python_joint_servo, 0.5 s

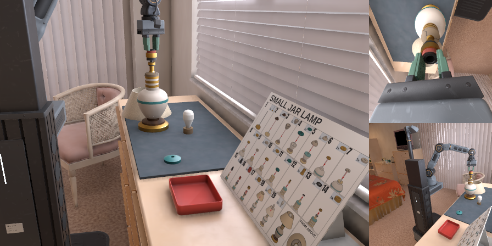R joints 68 22 86 0 73 -89, 240 -447 350, 0 0 -100, -36 93 0, 27. Torso joints 512. Base. Camera -1107 -350 498, 93 -16 -33, -17 -99 0
arm.servo_j([1.188, 0.381, 1.497, 0.000, 1.266, -1.558])
arm.gripper.move(0.027)
torso.move(0.512)
base.move(0.000, 0.000, 0.000)

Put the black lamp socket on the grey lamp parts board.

arm.servo_j([1.187, 0.379, 1.490, -0.002, 1.273, -2.561])
arm.gripper.move(0.018)
